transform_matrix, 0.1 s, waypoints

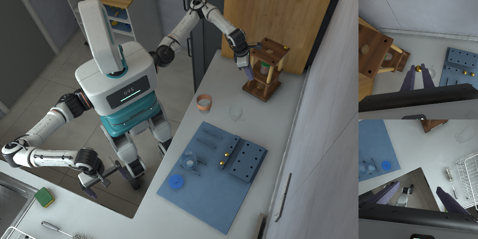R 429 -272 1096, 0 0 -100, 0 -100 0, 128. L 315 574 1068, 23 25 -94, 74 -67 1, 21. Base. Camera 981 -167 2198, -49 23 -84, 55 83 -10
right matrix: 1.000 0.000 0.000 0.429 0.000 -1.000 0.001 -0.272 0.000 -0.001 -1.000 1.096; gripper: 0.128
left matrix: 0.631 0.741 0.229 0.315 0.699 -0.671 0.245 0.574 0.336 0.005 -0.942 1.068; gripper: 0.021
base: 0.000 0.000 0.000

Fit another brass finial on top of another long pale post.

right matrix: 1.000 0.000 0.000 0.429 0.000 -1.000 0.000 -0.273 0.000 0.000 -1.000 1.095
left matrix: 0.521 0.833 0.189 0.275 0.783 -0.554 0.284 0.631 0.341 0.000 -0.940 1.109; gripper: 0.000
base: 0.000 0.000 -0.001
